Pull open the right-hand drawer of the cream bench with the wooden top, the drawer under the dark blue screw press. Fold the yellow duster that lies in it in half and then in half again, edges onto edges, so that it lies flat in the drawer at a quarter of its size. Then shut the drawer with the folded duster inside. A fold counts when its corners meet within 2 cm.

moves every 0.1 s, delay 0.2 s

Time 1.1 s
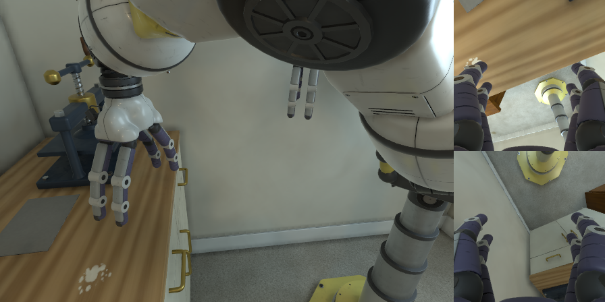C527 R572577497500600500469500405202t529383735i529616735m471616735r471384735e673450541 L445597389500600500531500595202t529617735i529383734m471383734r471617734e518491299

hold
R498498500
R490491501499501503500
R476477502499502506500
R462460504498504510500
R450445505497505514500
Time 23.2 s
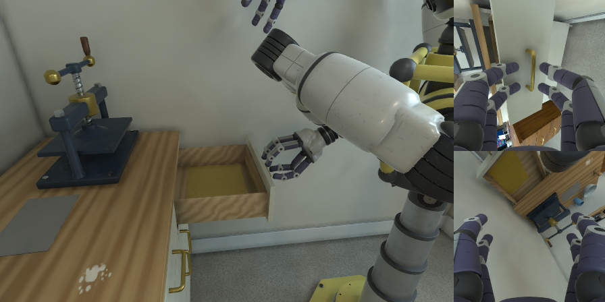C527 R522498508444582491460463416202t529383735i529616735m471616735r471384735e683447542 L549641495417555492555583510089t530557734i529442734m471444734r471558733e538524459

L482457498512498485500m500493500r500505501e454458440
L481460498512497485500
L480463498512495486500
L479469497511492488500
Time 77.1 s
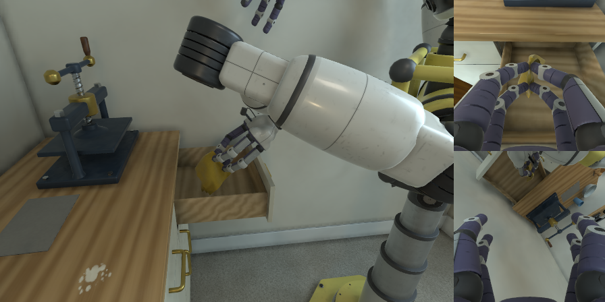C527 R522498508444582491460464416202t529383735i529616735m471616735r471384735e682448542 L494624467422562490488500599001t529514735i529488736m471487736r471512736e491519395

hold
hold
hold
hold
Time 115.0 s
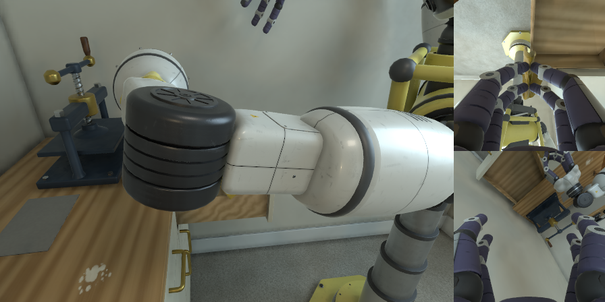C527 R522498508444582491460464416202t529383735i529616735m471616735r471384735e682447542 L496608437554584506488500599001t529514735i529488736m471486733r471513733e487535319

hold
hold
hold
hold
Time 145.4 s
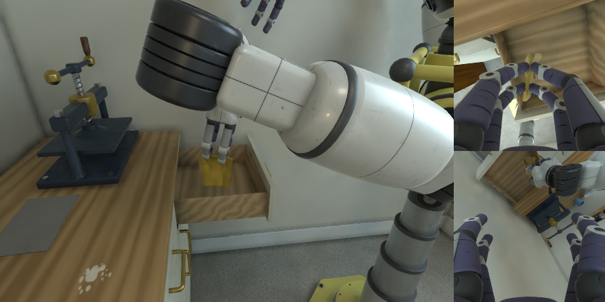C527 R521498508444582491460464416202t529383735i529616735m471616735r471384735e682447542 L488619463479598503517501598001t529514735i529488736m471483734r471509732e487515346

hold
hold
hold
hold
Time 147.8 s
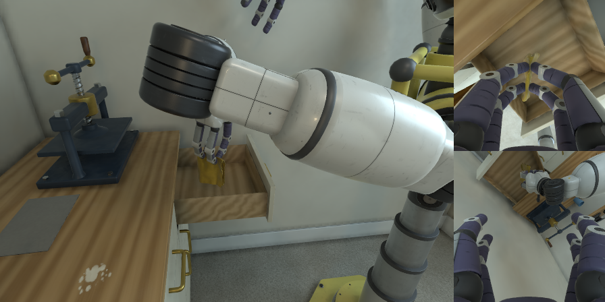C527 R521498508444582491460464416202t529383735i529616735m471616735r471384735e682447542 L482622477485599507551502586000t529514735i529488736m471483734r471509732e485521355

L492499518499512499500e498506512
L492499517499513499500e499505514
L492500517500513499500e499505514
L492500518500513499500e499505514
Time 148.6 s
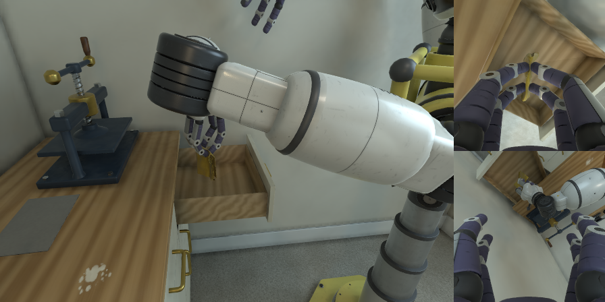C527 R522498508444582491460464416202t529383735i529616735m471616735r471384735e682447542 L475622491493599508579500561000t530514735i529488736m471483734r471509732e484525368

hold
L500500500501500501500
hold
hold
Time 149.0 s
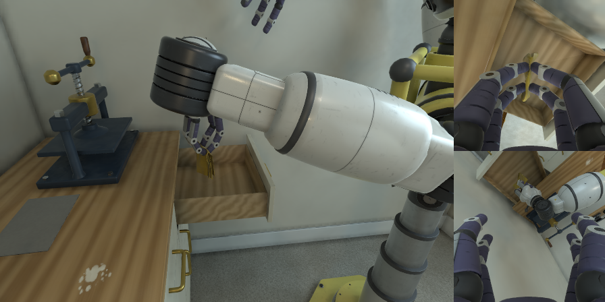C527 R521498508444582491460464416202t529383735i529616735m471616735r471384735e682447542 L474622493494599508582500558000t530514735i529488736m471483734r471509732e484525369

hold
hold
hold
hold
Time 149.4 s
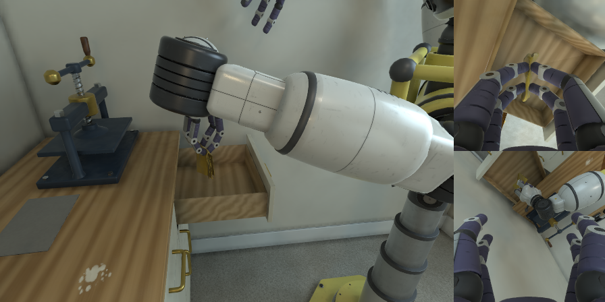C527 R522498508444582491460464416202t529383735i529616735m471616735r471384735e682447542 L474622493494599509582500558000t530514735i529488736m471483734r471509732e484525369

L499501500499502502500
L497502500498505504500
L496503500497507506500
L495504500497509508500
L495505500496509509500
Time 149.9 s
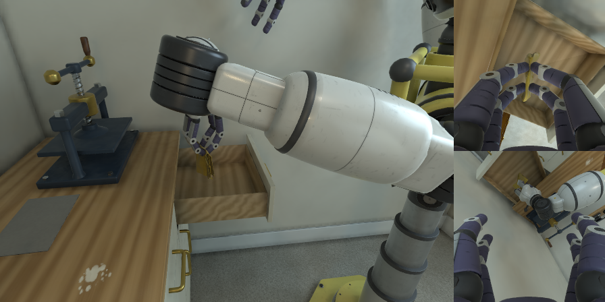C527 R522498508444582491460464416202t529383735i529616735m471616735r471384735e682447542 L473622493489599507585506553000t530514735i529488736m471483734r471509732e484525370

L495505500496510510500
L495505500496510510500
L495505499497509510500
L494505499497509510500
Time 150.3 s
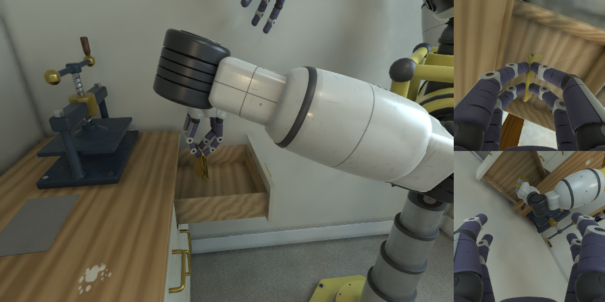C527 R522498508444582491460464416202t529383735i529616735m471616735r471384735e682447542 L470625493477597504590520539000t530514735i529488736m471483734r471509732e485523374

L494506499496509510500e504492507
L493508499496508511500
L492508500497507511500
L491509499497506512500
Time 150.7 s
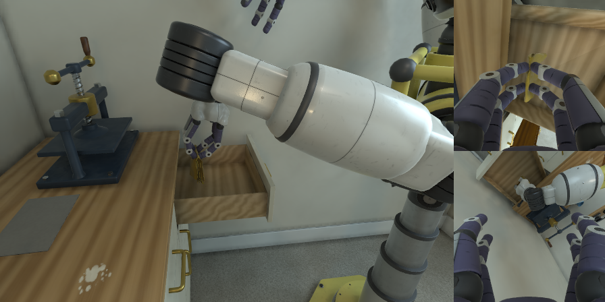C527 R522498508444582491460464416202t529383735i529616735m471616735r471384735e682447542 L466628492461592502590537525000t530514735i529488736m471483734r471509732e486520377

L491510499497506512500
L492510499497506512500
L492509498497506511500
L494507499498505510500
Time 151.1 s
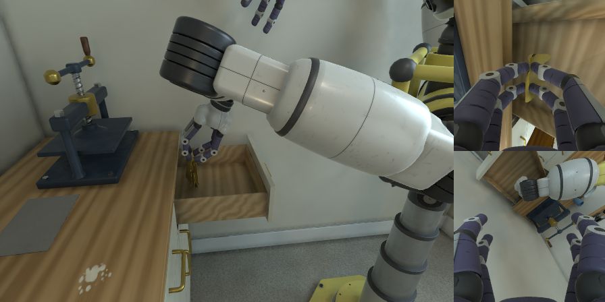C527 R522498508444582491460464416202t529383735i529616735m471616735r471384735e682447542 L462631492446584502584553514000t530514735i529488736m471483734r471509732e487519381

L496505499499503507500
L498502500499501503500
L499501499
hold
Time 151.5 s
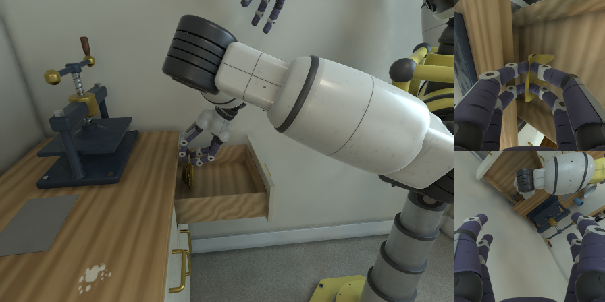C527 R522498508444582491460464416202t529383735i529616735m471616735r471384735e682447542 L460633492439579503579560510000t530514735i529488736m471483734r471509732e488519383

hold
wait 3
L505506500
L512513501500500498500
L518518502500500497500
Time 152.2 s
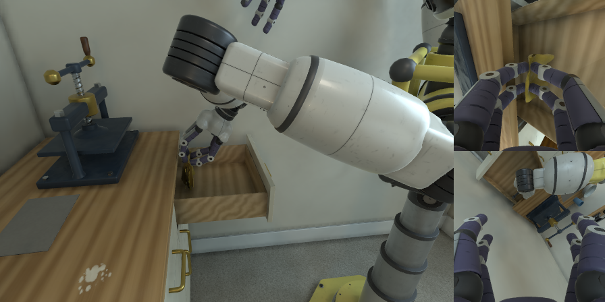C527 R522498508444582491460464416202t529383735i529616735m471616735r471384735e682447542 L460633491440580503579560510000t530514735i529488736m471483734r471509732e488519384

L521518503501500496500
L525516503501500496500e500505507
L526514503501501495500e501503506
L526513503500501494500
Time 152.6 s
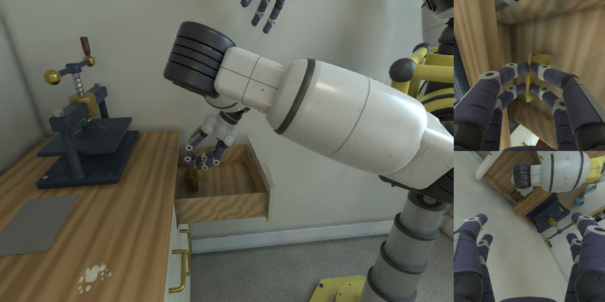C527 R522498508444582491460464416202t529383735i529616735m471616735r471384735e682447542 L468640492443582503582556511000t530514735i529488736m471483734r471509732e488522387

L525514502500500494500
L524515503500499493500
L525517503500499493500
L523518503500500493500
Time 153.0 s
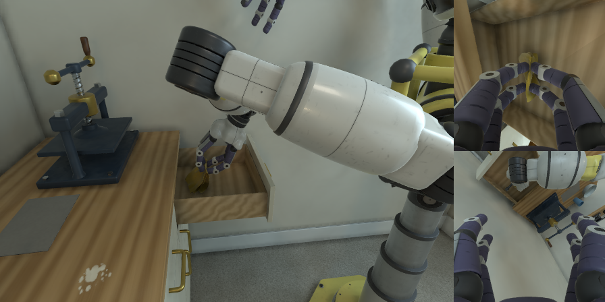C527 R521498508444582491460464416202t529383735i529616735m471616735r471384735e682448542 L479646494449586504586550511000t530514735i529488736m471483734r471509732e487525389

L522519503500500493500
L522519503500500491500
L521518502500500491500
L518515502500500492500
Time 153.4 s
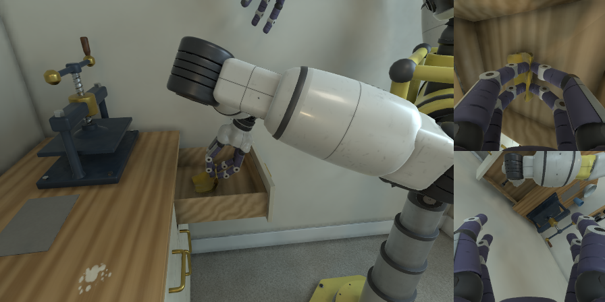C527 R522498508444582491460464416202t529383735i529616735m471616735r471384735e682448542 L489654495458591503590542511000t530514735i529488736m471483734r471509732e487530392

L515512501500500493500
L509506501500500495500
L503502500
hold
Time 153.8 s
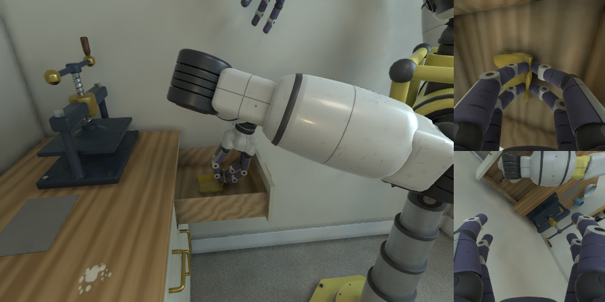C527 R521498508444582491460464416202t529383735i529616735m471616735r471384735e682448542 L497660496468595503594532512000t530514735i529488736m471483734r471510732e486534392

hold
L500500500t500503499r500502500
hold
Lr500502500
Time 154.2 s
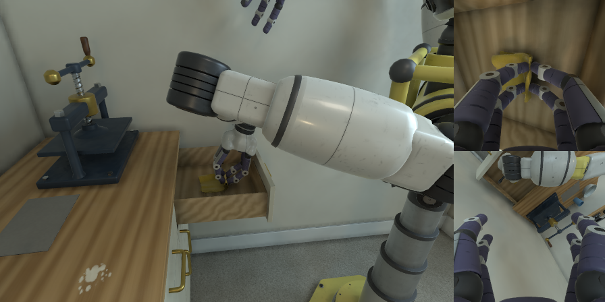C527 R522498508444582491460464416202t529383735i529616735m471616735r471384735e682448542 L497660496469595503594531512001t530514735i529488736m471483734r471510732e485535392

Lt500503499m500504499r500502500
Lt500503499r500502499
Lm500504499r500502500
Lt500503499m500504499r500502500
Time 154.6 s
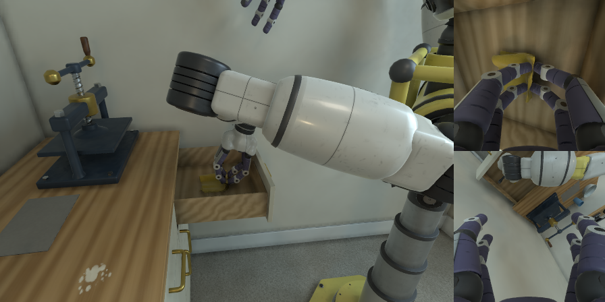C527 R522498508444582491460464416202t529383735i529616735m471616735r471384735e682448542 L497660496469595503594531512001t530523735i529496733m471486733r471514732e485535392

Lt500503499m500504499r500502500
Lt500503499m500504499r500502500
Lt500503500m500504499r500502500
Lt500504500m500504499r500503500
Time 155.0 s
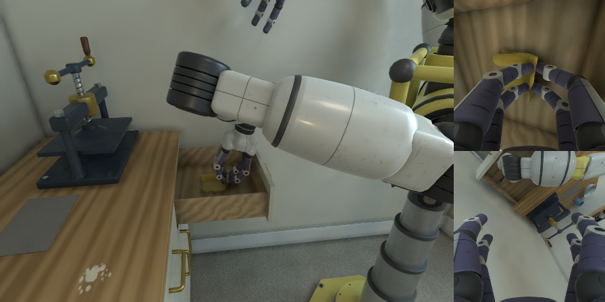C527 R522498508444582491460464416202t529383735i529616735m471616735r471384735e682448542 L497660496469595503594531512002t530527734i529500731m471489732r471517732e485535392

Lt500504500
Lt500504500r500503500
Lt500505500r500503500
Lr500503500
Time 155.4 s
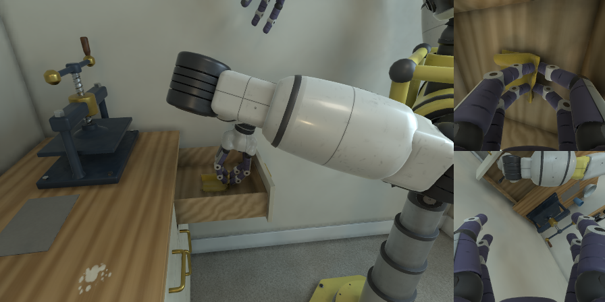C527 R522498508444582491460464416202t529383735i529616735m471616735r471384735e682448542 L497660496469595503594531512005t530531734i529501731m471492731r471520733e485535392

Lt500503500r500504500
Lr500504501
Lr500504501
Lr500504501
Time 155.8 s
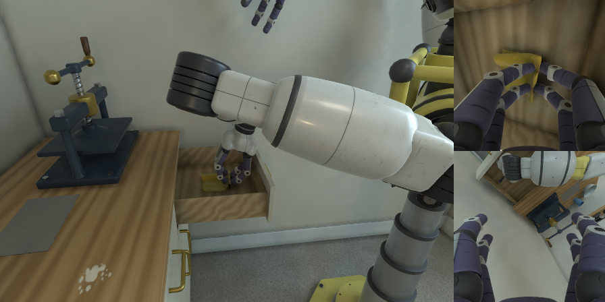C527 R522498508444582491460464416202t529383735i529616735m471616735r471384735e682448542 L497660496469595503594531512010t530536734i529501731m471493731r471525733e485535392

Lr500504500
Lr500504500
Lr500504500
L500500500500500498500r500504501
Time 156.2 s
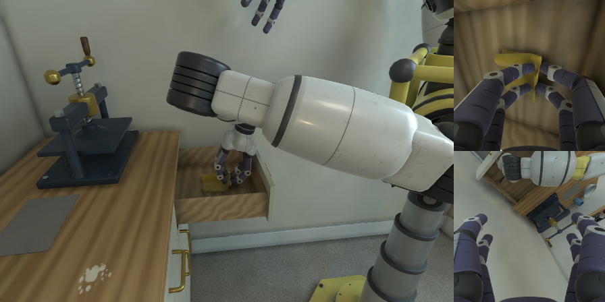C527 R522498508444582491460464416202t529383735i529616735m471616735r471384735e682448542 L497660496469595503594531512010t530536734i529501731m471493731r471529734e485535392

L500500500500500495500r500505501
L500500500500499492500
L500499500500499491500r500503500
L501499500501500492500e496504489
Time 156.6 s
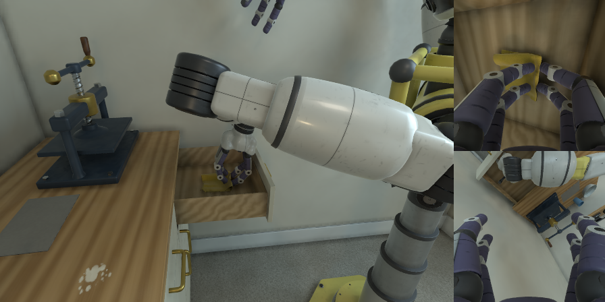C527 R522498508444582491460464416202t529383735i529616735m471616735r471384735e682448542 L498660496473596503596527512010t530536734i529501731m471493731r471534734e484536390

L501499501501500492500
L501500500500500491500
L500500500500500491500
L500500500501500491500
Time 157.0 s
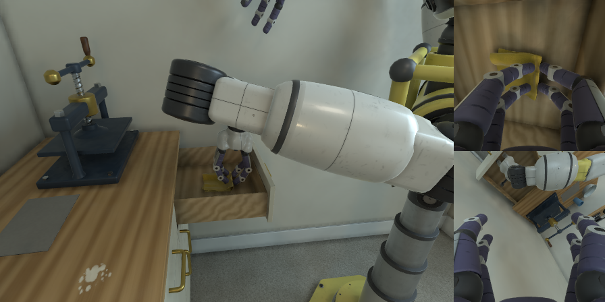C527 R522498508444582491460463416202t529383735i529616735m471616735r471384735e682447542 L499660496487599503598513512010t530536734i529501731m471493731r471536734e483538386

L501500500501500491500
L501500500501499490500
L501500501500499490500
L500500501500500493500
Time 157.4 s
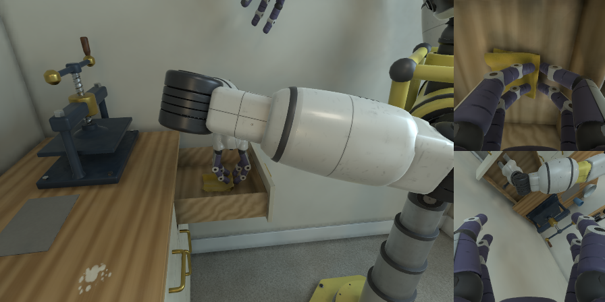C527 R522498508444582491460463416202t529383735i529616735m471616735r471384735e682447542 L500660496500600504599499512010t530536734i529501731m471493731r471536734e481543381

hold
hold
L501492499t500494500i500489502m500488502r500494500
L502484500500499501500t500506500i500457504m500465503r500506500
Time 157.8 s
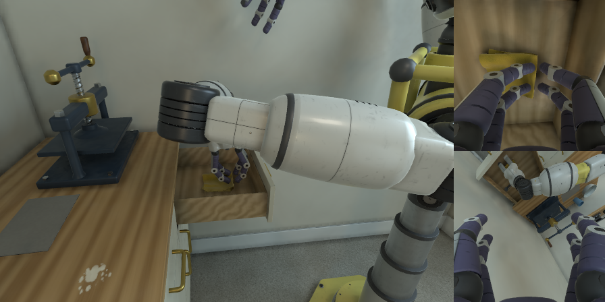C527 R522498508444582491460464416202t529383735i529616735m471616735r471384735e682447542 L500660497507600504599493512010t530536734i529501731m471493731r471536734e481545380

L501479500501496501500t500514500i500452504m500460503r500514500
L499480499501492501500e502484495
L495485499502487502500e501486492
L494491499502484503500e501489493
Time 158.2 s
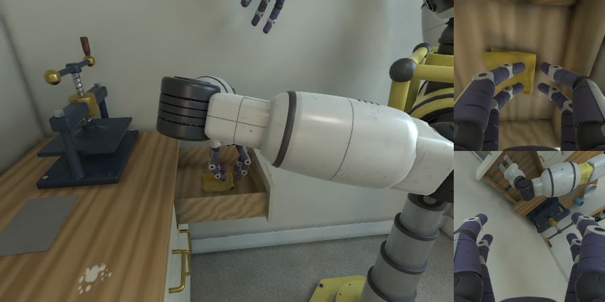C527 R522498508444582491460463416202t529383735i529616735m471616735r471384735e682447542 L500654497505600505598494516058t530545735i529461735m471459735r471543734e481541378

L493495499502483503500
L493495500502482503500
L493493500503482503500
L492493499503483503500
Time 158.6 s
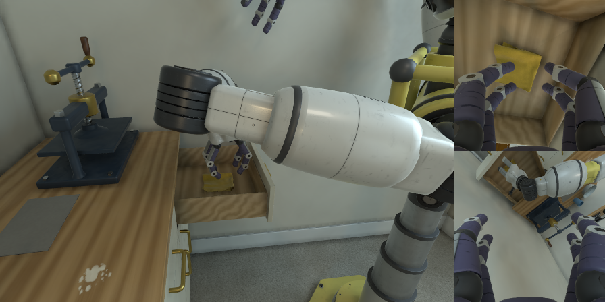C527 R521498508444582491460463416202t529383735i529616735m471616735r471384735e682448542 L497650496499600509591497542072t530549734i529452735m471451735r471549734e481537375

L493495498502483503500
L492496499502483503500
L491496500503483503500e502491499
L487496499503483504500e502491499
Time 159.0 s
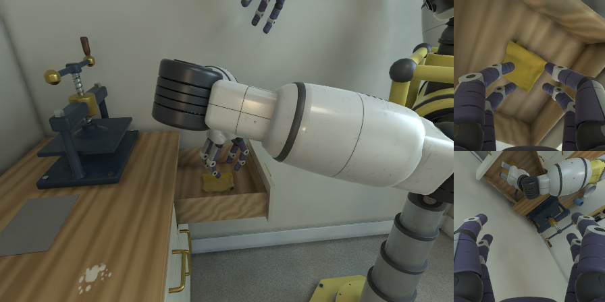C527 R521498508444582491460464416202t529383735i529616735m471616735r471384735e682448542 L494647496492599511579499562072t530549734i529452735m471451735r471549734e482534374

L485499499502483504500e502492501
L481502498502483503500
L479502499503483503500
L478502498503483504500
